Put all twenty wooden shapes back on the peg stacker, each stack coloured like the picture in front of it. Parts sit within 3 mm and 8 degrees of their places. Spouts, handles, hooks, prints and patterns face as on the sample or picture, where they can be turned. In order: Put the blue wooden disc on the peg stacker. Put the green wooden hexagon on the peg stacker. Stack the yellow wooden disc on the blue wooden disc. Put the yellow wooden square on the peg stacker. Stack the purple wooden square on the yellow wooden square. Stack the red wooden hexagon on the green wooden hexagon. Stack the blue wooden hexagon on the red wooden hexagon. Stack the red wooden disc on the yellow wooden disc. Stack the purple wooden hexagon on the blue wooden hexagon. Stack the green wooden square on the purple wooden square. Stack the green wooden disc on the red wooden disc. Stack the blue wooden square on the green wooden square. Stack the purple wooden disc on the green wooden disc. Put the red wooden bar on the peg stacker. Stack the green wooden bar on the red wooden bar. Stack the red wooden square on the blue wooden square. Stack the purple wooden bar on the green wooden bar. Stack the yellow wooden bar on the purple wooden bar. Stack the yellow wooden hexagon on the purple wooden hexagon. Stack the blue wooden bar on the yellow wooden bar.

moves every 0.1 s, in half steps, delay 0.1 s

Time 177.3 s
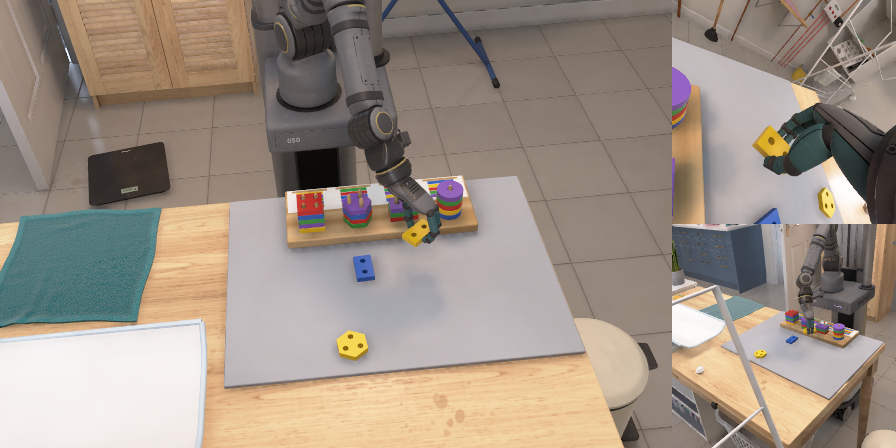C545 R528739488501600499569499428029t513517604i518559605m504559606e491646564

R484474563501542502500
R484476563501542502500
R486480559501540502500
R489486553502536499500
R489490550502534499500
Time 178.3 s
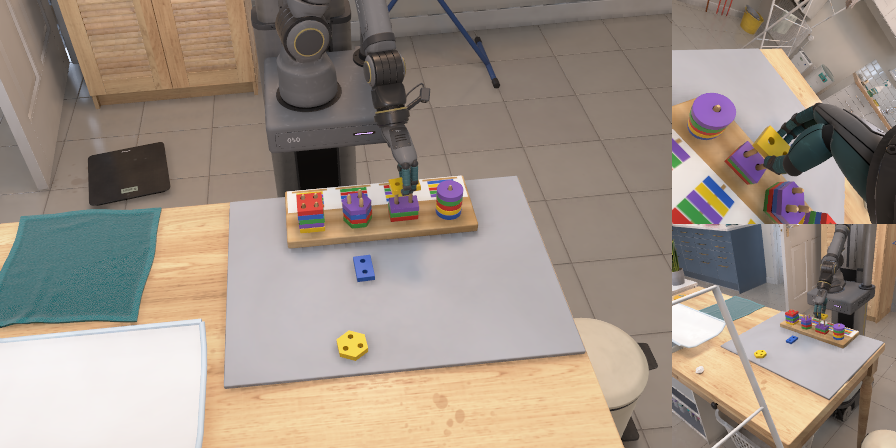C545 R523733513500600500519500402029t513517604i518559605m504559606e497637596

R497510507
R498506501500506500500
hold
hold
R500504497500500503500
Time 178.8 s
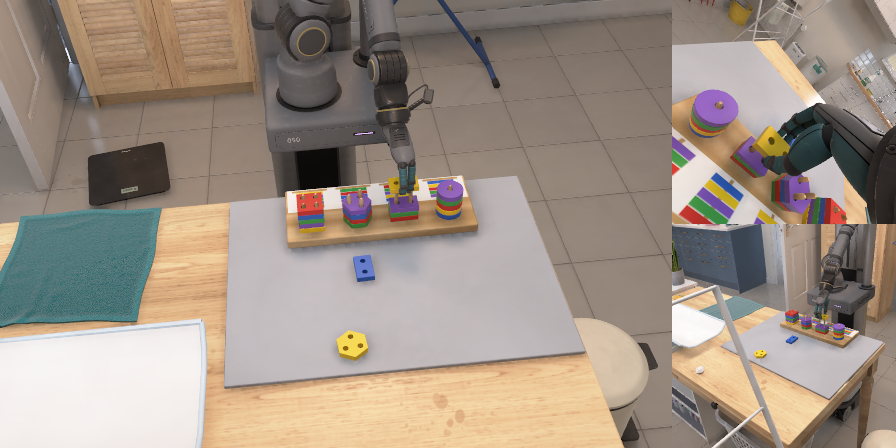C545 R523734515500600500512500401029t513517604i518559605m504559606e501639601

R500508497499500506500
R500514497
R499518498
R499524498501502502500
R497530500
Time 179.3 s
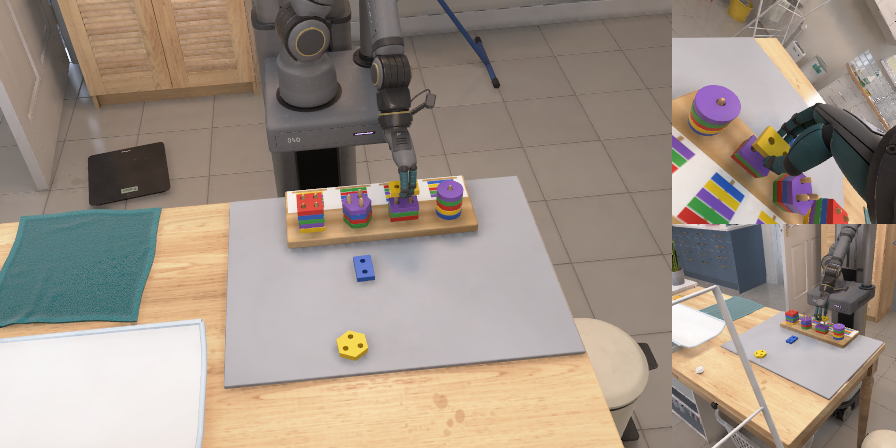C545 R523737515498600499512500401029t513517604i518559605m504559606e504641600

R500534500
R499532498
R499526498
R499518498
Rt499515497i500492498m500494498
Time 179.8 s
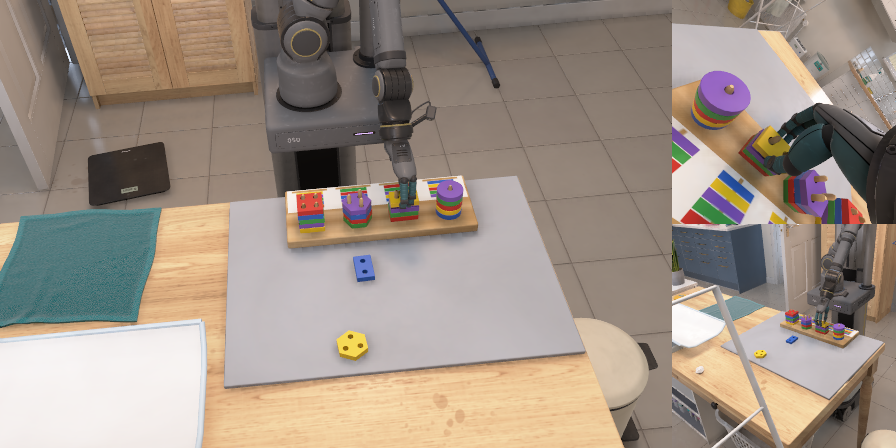C545 R523744515497600500511500401029t513517604i518559605m504559606e507642596

hold
hold
R497500500t500511498i500494499m500496499
R497498500t501504500i500498500m500498500
Rt501499500i500501500m500501500
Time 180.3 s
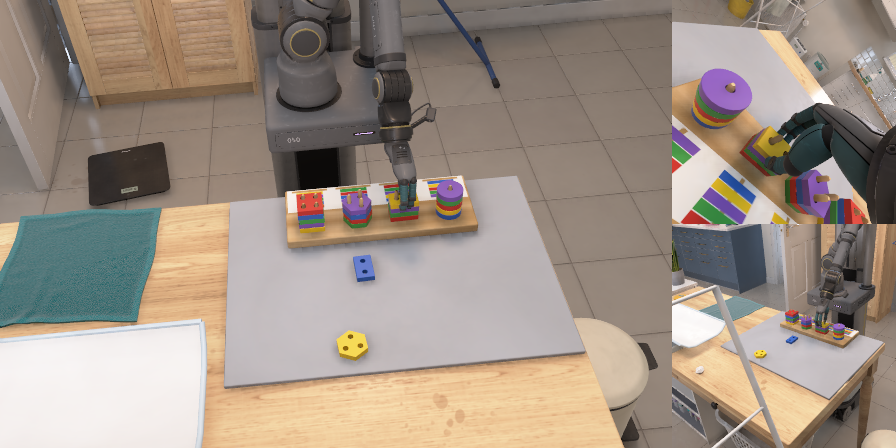C545 R523744515497600500512500401029t512517604i518559605m503559606e507643595

Rt501499500i500501500
R499492498t500498500i500502500m500502500
R499478498500500497500t500498500i500503500m500503500
R496454495499502496500t500495500i500506500m500507500
R492434486499504496500t500490500i500511500m500512500
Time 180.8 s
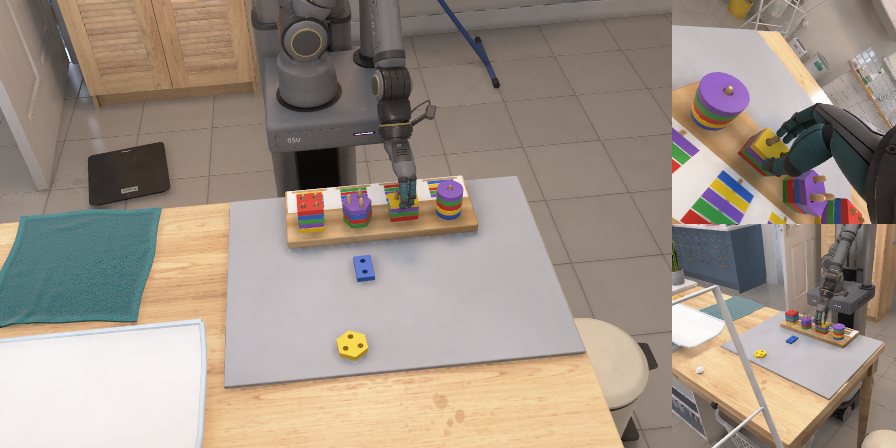C545 R523742515498600500511500401035t513514605i518562606m503562606e506642596

R483436456500508497500t500486500i500515500m500515500
R472450421500514497500t500489500i500513500m500512500
R462476394502518499500m500508499
R458496385500518500500m500503499
R457512383500518500500
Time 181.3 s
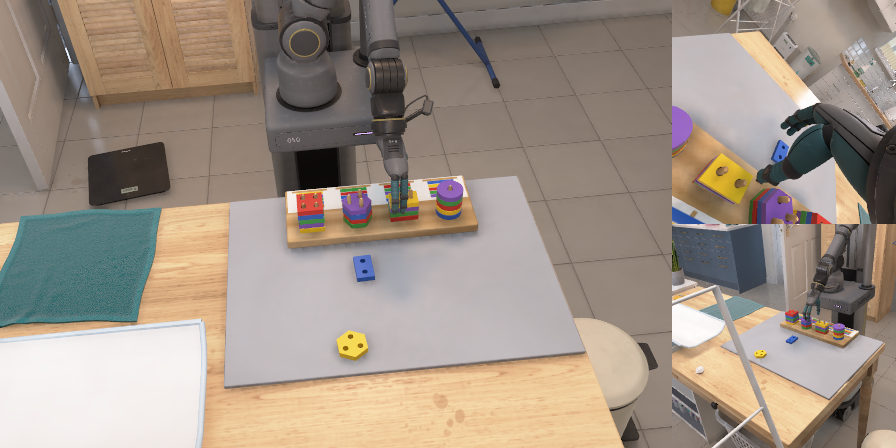C545 R518731501500600500502500400066t513500605i518578606m503578606e504641593

R458520385499518498500
R459528386499518498500
R459532386499518498500
R459536386500518500500
R461538388499518498500
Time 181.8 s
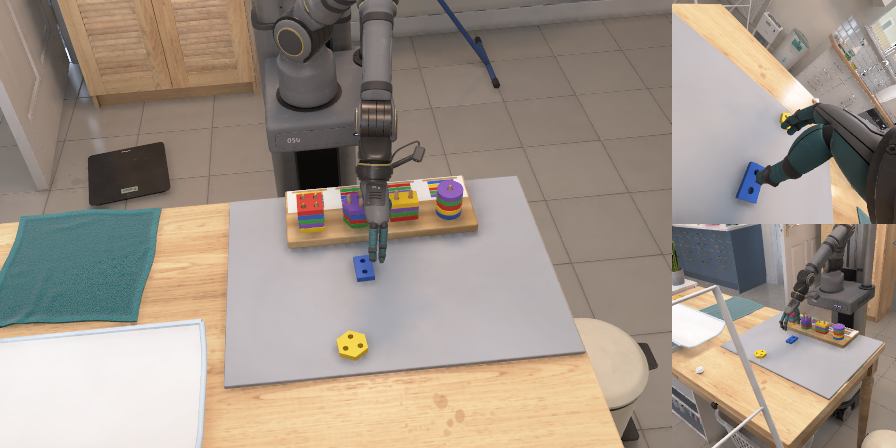C545 R509737475500600501488501401067t513499605i518579606m503579605e509650572

R462542389497518500500
R463544391497518500500
R465546397498516501500
R467544403497514500500
R471542420497512500500
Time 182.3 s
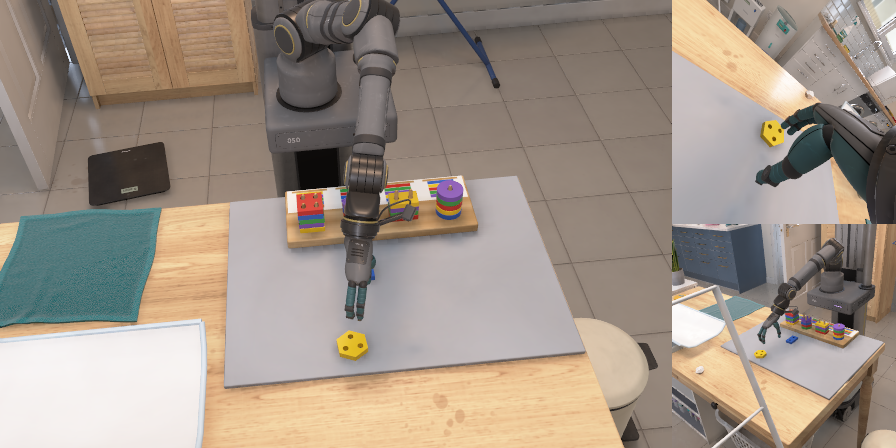C545 R500746451500600501475501403067t513499605i518579606m503579605e509669552

R477538435497512500500
R486532456
R493526473499506498500
R496514488
hold
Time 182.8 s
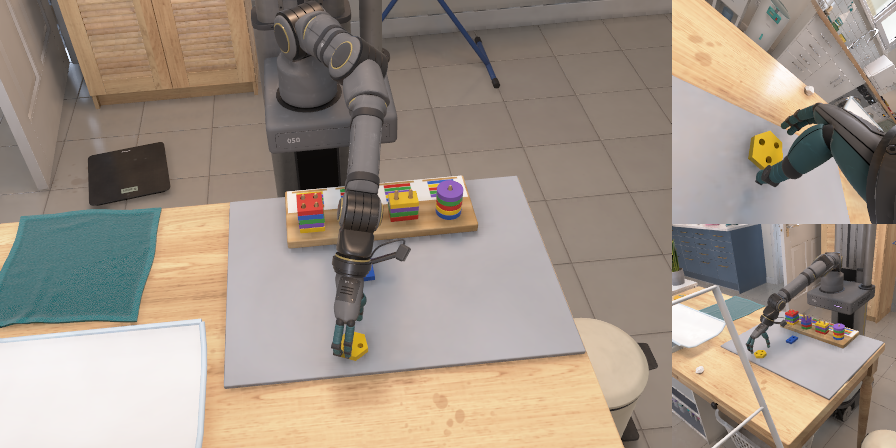C545 R496754439500600500468500405067t513499605i518579606m503579605e502686541

R499500498
hold
hold
R500510500500500503500t500502500i500499500m500497500
R501520502t500507500i500493500m500491500
R501526502t500511500i500489500m500488500
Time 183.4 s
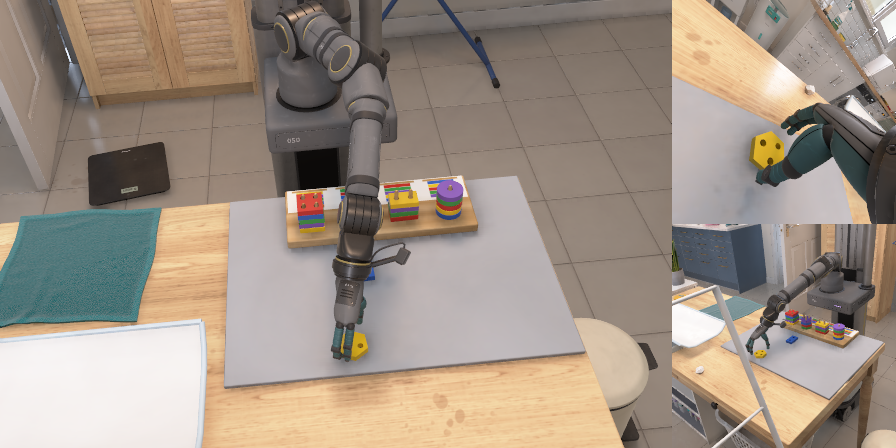C545 R496755439500600500468500405065t513500605i518578606m503577605e502687541

R500522500t500510500i500490500m500490500
Rt500509500i500497500m500495500
R498506501t500498500i500496500m501500500
Rt500503500i500498500m500498500
Rt500508499i500494499m500496499
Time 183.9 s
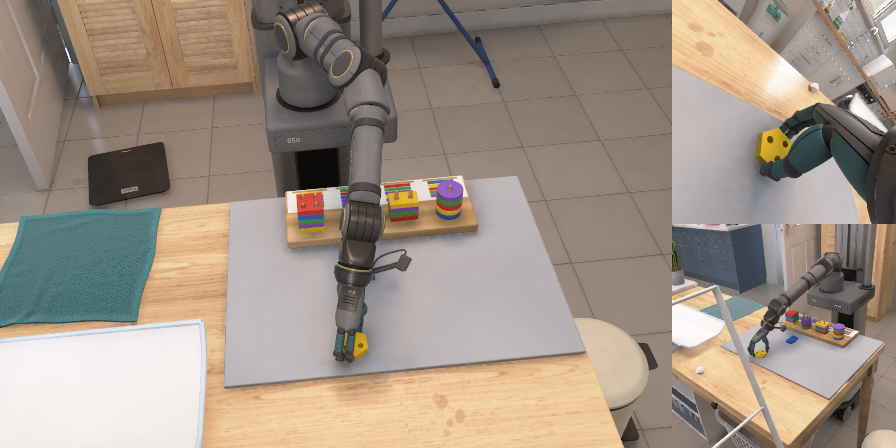C545 R496759439499600500468500405048t513507605i518568606m504568605e502690540

Rt501515499i500493499m500495499
hold
Rt501515498i499491499m500494499
R499498498
R499488498
R498474504500502500500i500491499
R499456523502508499500e525464521
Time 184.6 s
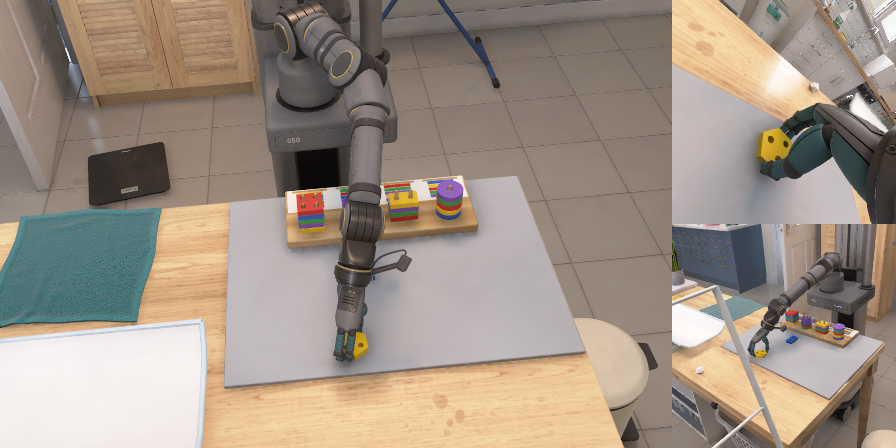C545 R496758439499600500468500405045t513509605i517567605m503567605e502689540

R501446546502514499500
R501442573500520500500
R502446595500524500500
R503452609500526500500
R503456616502528499500
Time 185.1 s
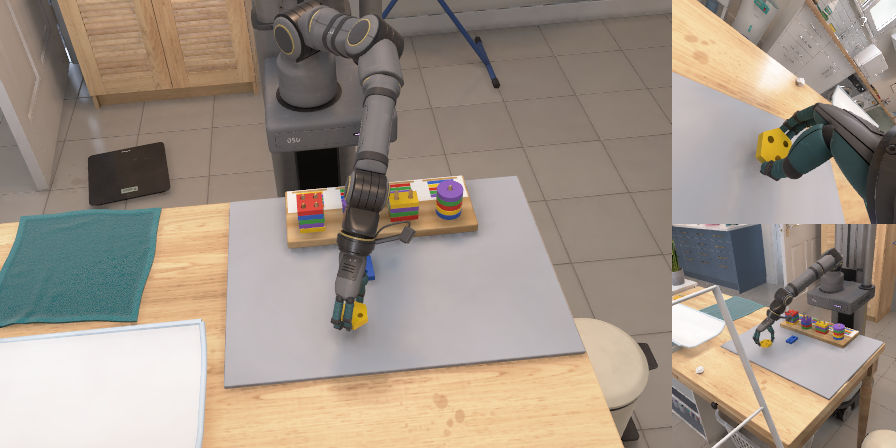C545 R497748450500600500458500409045t513509604i518567605m503567605e512677550

R501460618502528499500
R501464618501528502500
R502468619501526502500e544472604
R502470619501526502500
R502472619503528500500t499514498
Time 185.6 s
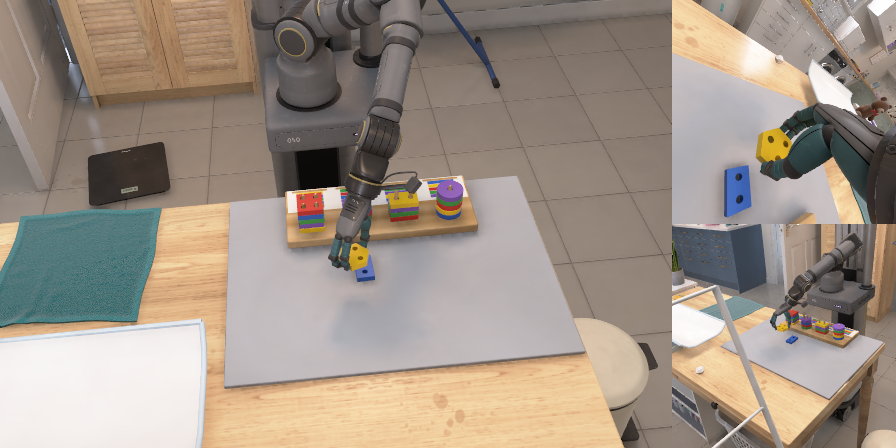C545 R498739476500600499440500420045t513509604i518567605m503567605e523665572

R502474619503528500500
R502478615501526502500
R502482605500524500500
R500490589501520502500
R500498569503516500500
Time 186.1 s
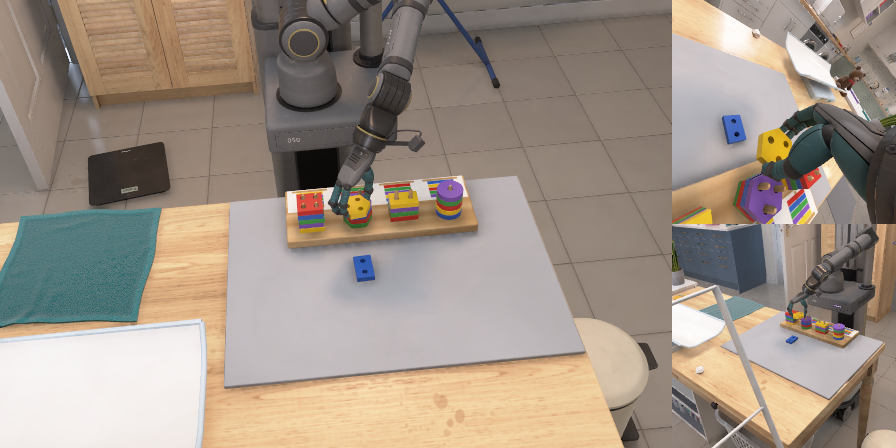C545 R499734502501600499425500433045t512509604i518567605m503567605e528662595

R500504547501512502500
R500508527t502514499
hold
hold
R497500500
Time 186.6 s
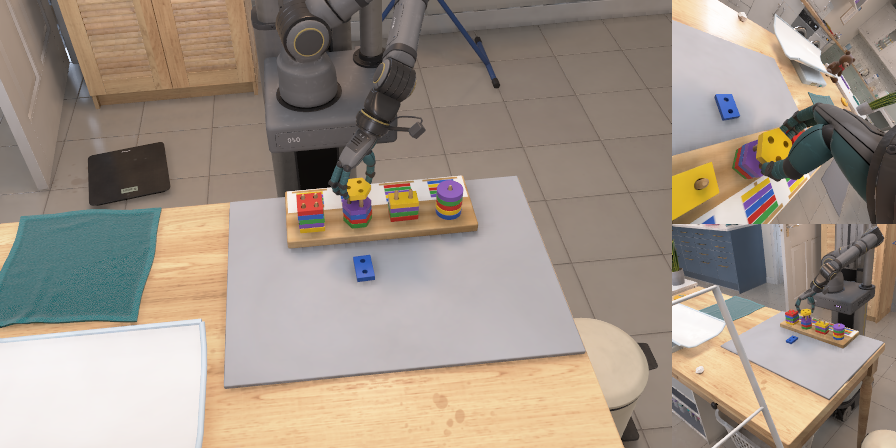C545 R500734513500600499420500440045t512509604i518567605m503567605e529663605

hold
hold
R499502498503502500500
R499506498504502502500
R499514498
R499520498503500500500
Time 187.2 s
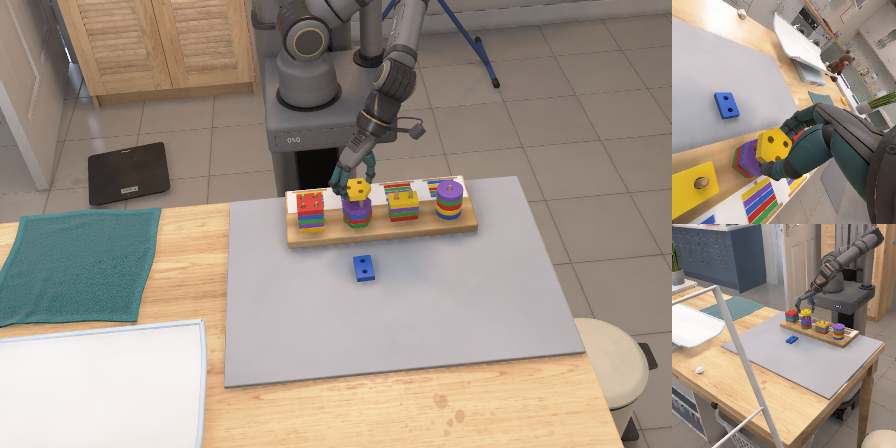C545 R500735513499600501420500440045t513509604i518567605m503567605e529664604

R499526498
R497528500
R497524500
R498518501
hold
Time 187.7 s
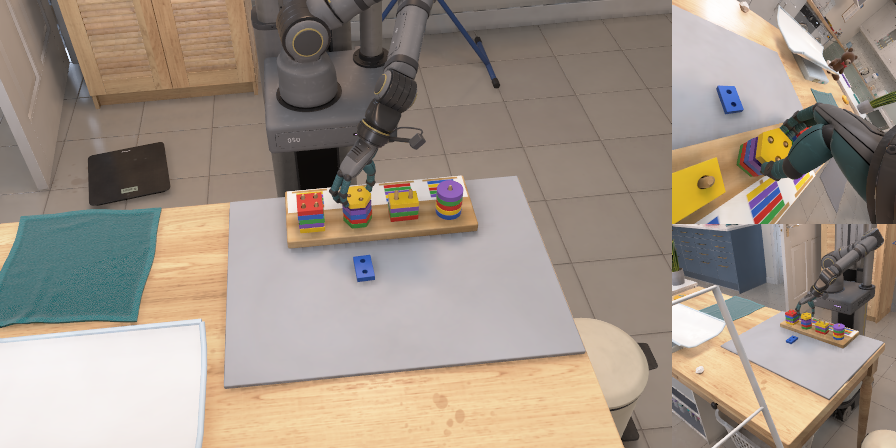C545 R500740513499600502420500441045t513509604i518567605m503567605e530665602

R499504498
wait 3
Rt500507500i500496500m500497500
R499498498t500501500i500500501m500499500
Rt500499500i500501500m500501500
R499498498t500499500i500502500m500502500
R497492500t500498500i500502500m500503500
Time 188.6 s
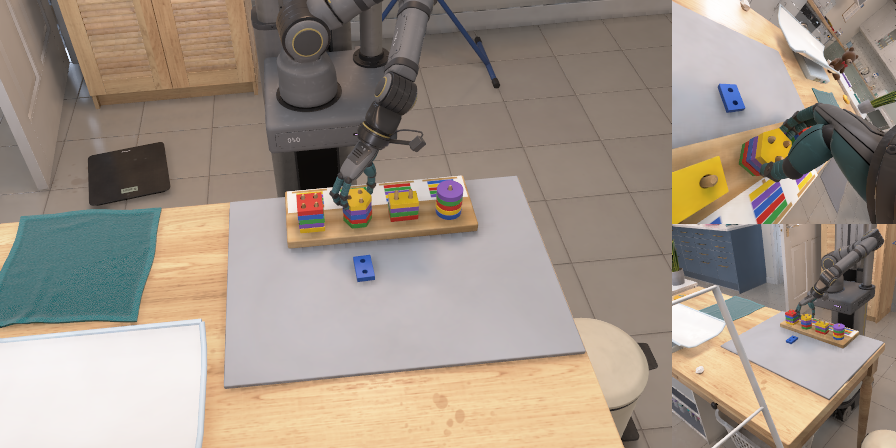C545 R500741513499600502420500441048t512507605i518568606m503568605e530666602

R497480500499502498500t500497500i500503500m500503500
R498458494497508500500t500495500i500506500m500506500
R501442482497516500500t500497500
R504458450497526500500m500504500
R506490419499534498500e521540413
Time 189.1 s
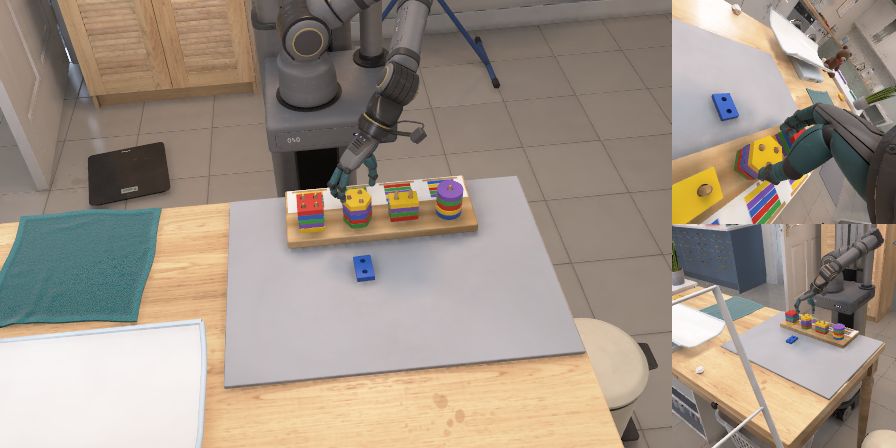C545 R500734511500600500416500446059t512503605i518575606m503574605e530665603

R507530404499538498500e524562386
R507556404500538500500e516574382
R506570416500536500500e503572392
R504576428499532498500e493570401
R502568442499528498500e487562421
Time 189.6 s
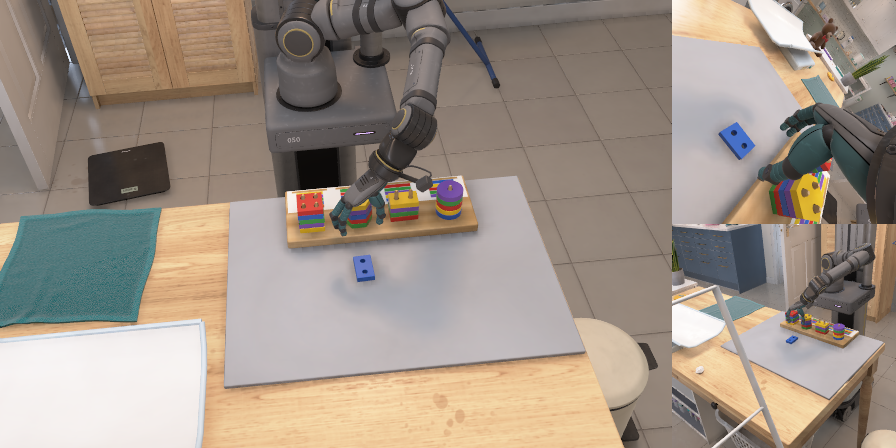C545 R502742491499600500404499471059t512503605i518575606m503575605e533677580

R501560457499524498500e486554436
R500544473499518498500
R499532486499512498500
R500518493
hold
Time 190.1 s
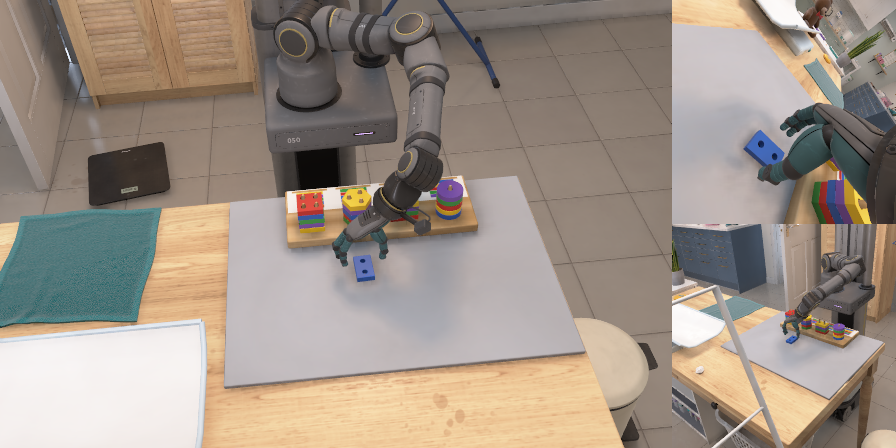C545 R502753484500600500401500487059t512503605i518575606m503575605e530688567

hold
hold
R497510500t500502500i500499500m500497500
R498520501t500508500i500493500m500492500
R498524501t500512500i500489500m500488500
R500520500t500511500i500489500m500488500
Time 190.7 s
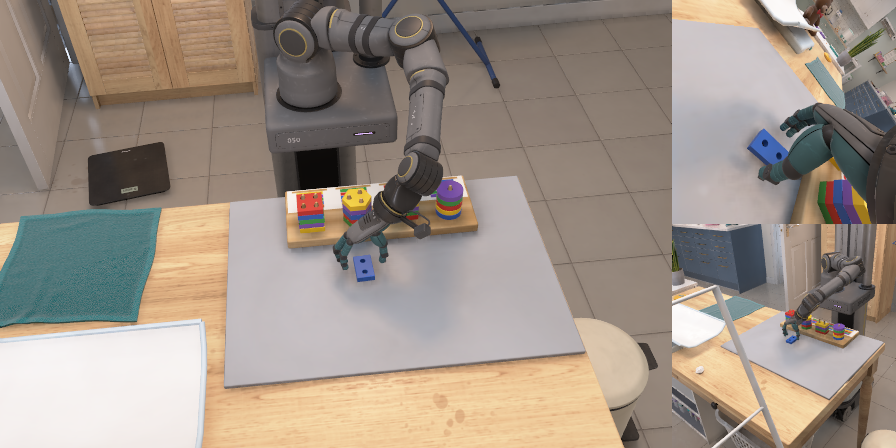C545 R502756484500600500401500487055t512505605i518574606m503572605e530690566

R499514498t500511500i500489500m500489500
Rt500509500i500494500m500495500
R497500500502500499500t500503500i500494500m500496500
Ri500497499m500499499
Rt501506498i500494498m500497498
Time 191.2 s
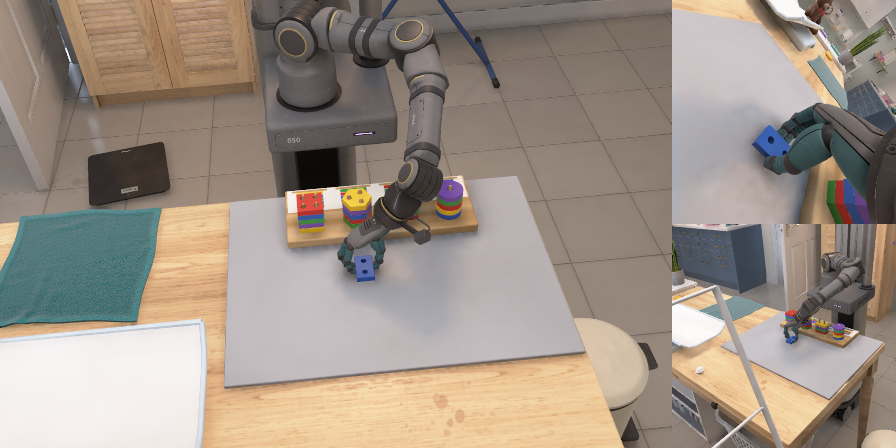C545 R502759484500600500401500487031t512517605i518561606m503560606e530691566

Rt501513497i500492498m500496499
Rm500496499
Rt501514497i499492498m500495499
Ri499491498m500494499
hold
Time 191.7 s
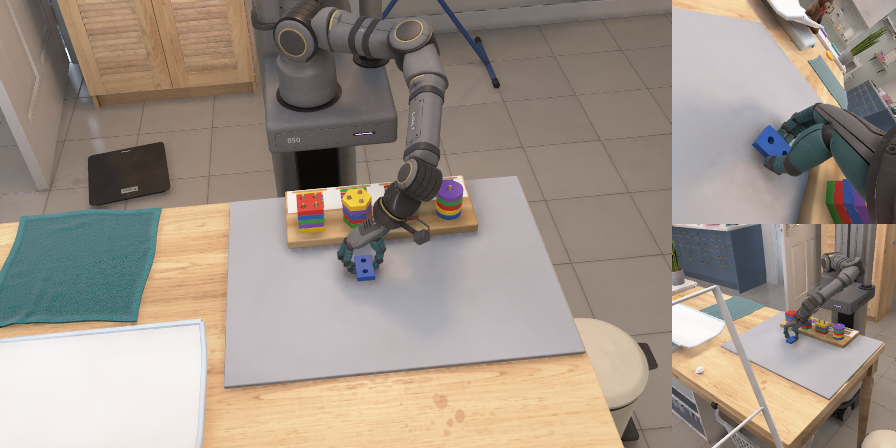C545 R502759484500600500401500487029t513517604i518559605m503559605e530691565

R499488498
R500476500498498501500
R501468504498488501500
R504466509498478501500
R509464516500466500500
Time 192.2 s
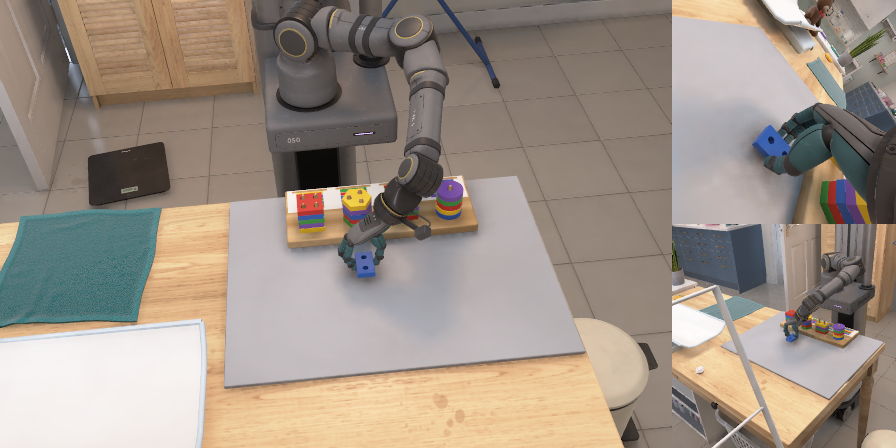C545 R502755484500600500401500485029t513517604i518559605m503559606e530689567

R514462522500460500500
R517462527500456500500
R517464530501456502500e509458560
R517466530501456502500
R517468530500456500500
